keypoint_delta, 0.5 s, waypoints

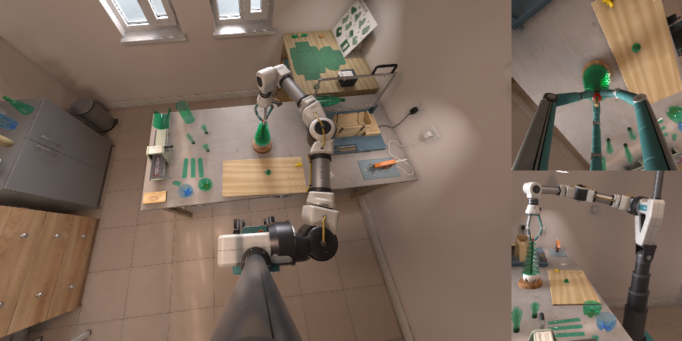R 45 858 669, 0 100 0, -81 0 -58, 15, tips 0 -13 199, 12 7 199, -13 7 199. Base. Camera 1155, 0 93 37, 100 0 0

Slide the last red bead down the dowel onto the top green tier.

R500499500511500508489500492t500493500i506504500m494504500 B500500500
